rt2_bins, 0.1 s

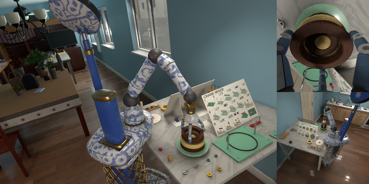R 111 -399 127, 1 -1 -100, 98 19 0, 135, tips 0 -80 147, 64 36 148, -64 35 148. Base. Camera -786 -728 876, 72 56 -41, 55 -82 -16

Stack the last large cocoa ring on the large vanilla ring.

0 128 128 126 128 128 128 38 128 128 128 128 128 128 128 128 128 128 128 128
